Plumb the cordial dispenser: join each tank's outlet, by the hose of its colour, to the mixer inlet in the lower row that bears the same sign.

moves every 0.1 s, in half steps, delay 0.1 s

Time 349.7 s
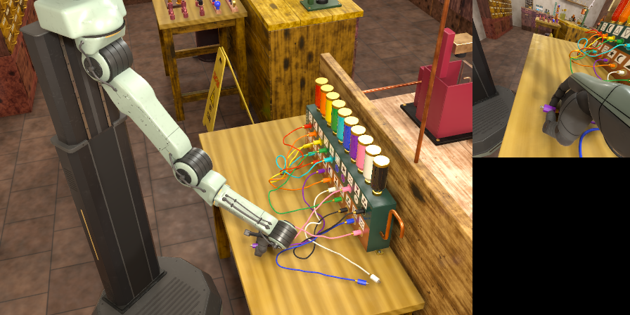C538 R499832550465593507519500598002t522540628i525569631m508553581r486549573e452743555

R499494498t502514494i502486492m500501497r500501497
R500486500t503516493i503485491r500501497
R502478508500508500500t502513494i502488493m500501498
R505472518500516500500t502508497i502491496m500501498r500501498
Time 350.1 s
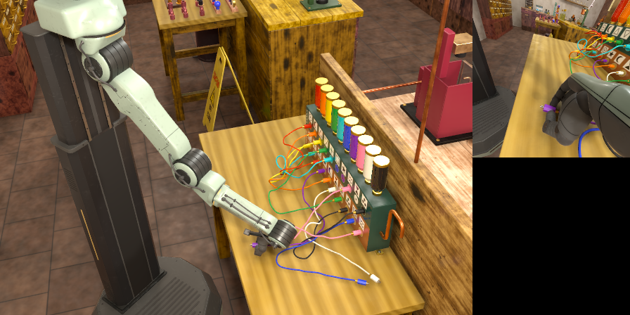C538 R499831550465593507519500598001t523541628i524569630m508554577r486550569e451744555

R505470525501526502500t502510496i502490495r500502499
R507472528503534501500t502512494i503488493
R508474527503536501500t502515493i503485491
R509474529503538501500t502517492i503484490m500499501
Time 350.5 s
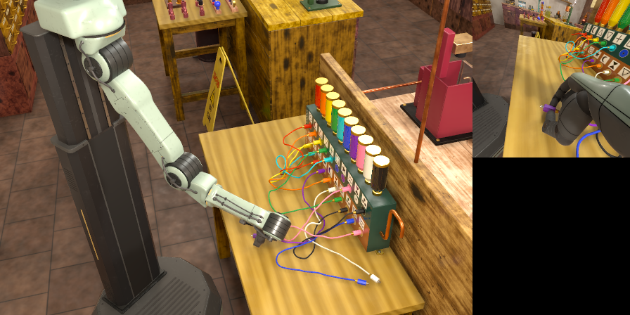C538 R500824555467593514537499593002t523540628i525569631m508555575r486552567e442751560

R510474531503538501500t503519491i502482489
R510474534503538501500t503519490i503481488
R513474532503538501500
R517476530504538500500
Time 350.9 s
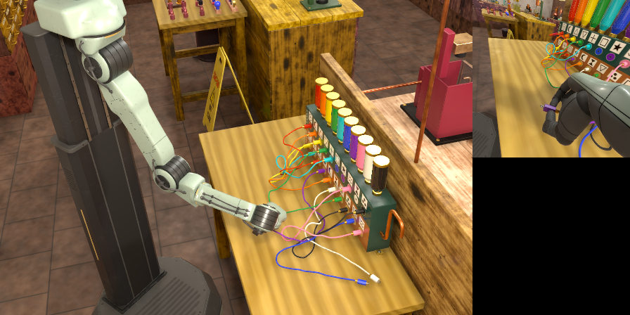C538 R503818562471593524562499578001t523541628i525569630m508554576r486552567e431758566

R520478528503538498500
R519478526502536499500
R521478525502536499500
R524480526502538499500
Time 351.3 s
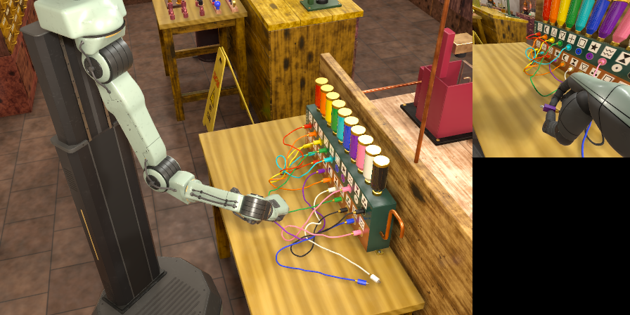C538 R507813569480592533582497558001t523541628i526568630m508554576r486552567e423762572

R527480524503538498500
R529480523503538498500
R529480523501538497500
R529482523501536497500
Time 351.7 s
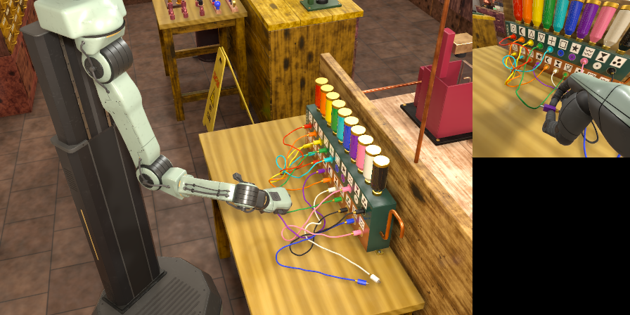C538 R514808574491592539595496531001t523541627i526568630m508554576r486552567e416764578

R530482520501536497500
R531482519502538499500
R531482519501538497500
R531484519501538497500
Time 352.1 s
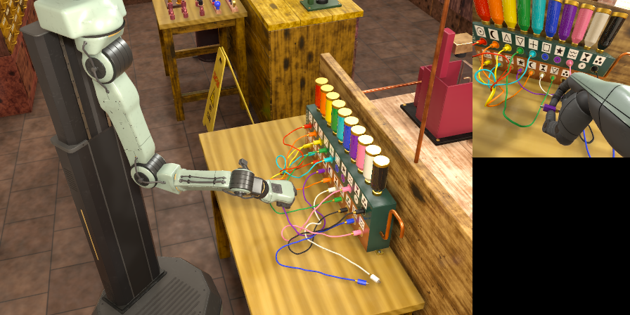C538 R521804579503591540600495503001t523541627i526568630m508554576r486552567e410765582

R533484518501538497500
R535486517501538497500
R537486516501538497500
R537486516501538497500
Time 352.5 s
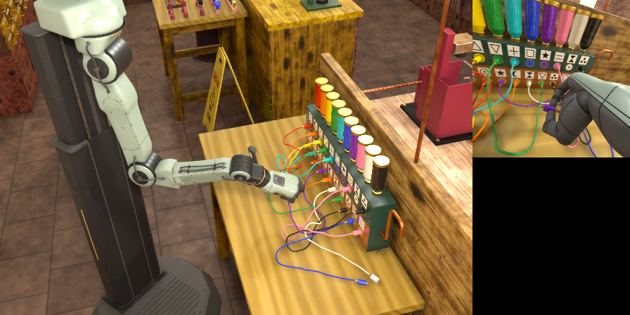C538 R529801583516591538596494474001t523541627i526568630m508554576r486552567e407766585

R537486513501536497500
R538488511501536497500
R538488511501538497500
R540488510499538498500
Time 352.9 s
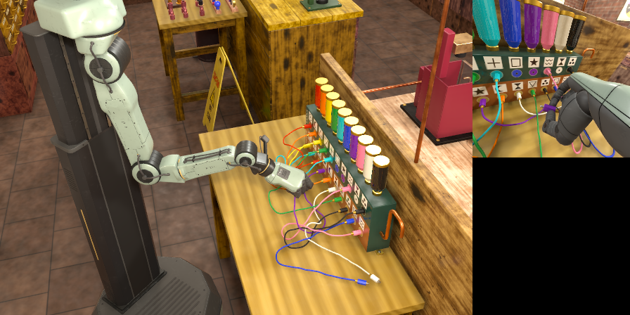C538 R538798586527591533585493448001t523541627i526568630m508554576r486552567e410766587

R541492507499538498500
R541494507499538498500
R541494507499538498500
R542496509499538498500
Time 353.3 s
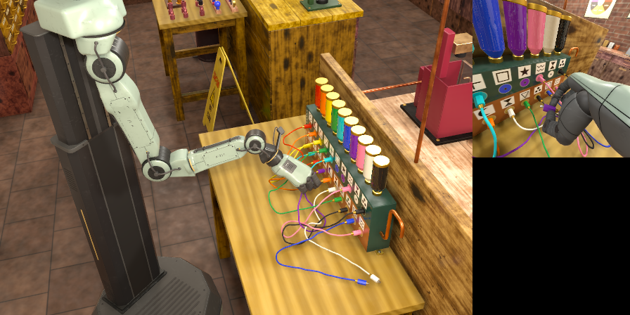C538 R547796587537590523567492426001t523541627i526568630m508554576r486552567e419764589

R542500509499538498500t504519490
R542502509499538498500
R540506510499538498500
R539510508499536498500
